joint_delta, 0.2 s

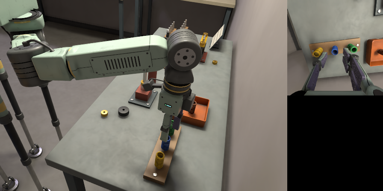R joints 55 104 -83 63 -80 102 -155, 804 -242 952, 0 0 -100, 27 96 0, 46. Torso joints 606. Base. Camera 799 -657 1394, -13 77 -63, 98 21 5

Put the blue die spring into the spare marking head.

R503492496508495492503500 B500500500
